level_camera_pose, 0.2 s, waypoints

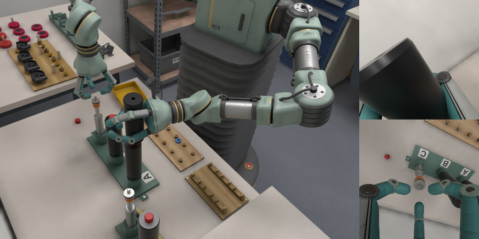R -225 636 763, 0 100 0, 50 0 -87, 35, tips 0 -25 133, 22 13 133, -22 13 133. L -129 550 544, -94 0 -34, -34 0 94, 27, tips 0 -13 124, 21 -18 149, -21 -11 147. Base. Camera 871, 5 69 72, 100 -7 0
R444659441500600500550500413035t500500500i500500500m500500500 L468637386406500466466500594027t500500500i500500500m500500500 B500500500

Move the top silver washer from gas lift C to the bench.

R444659440500600500550500413035t500499500m500501500 L468637386406500466466500594032t499485487i502510500m502514497
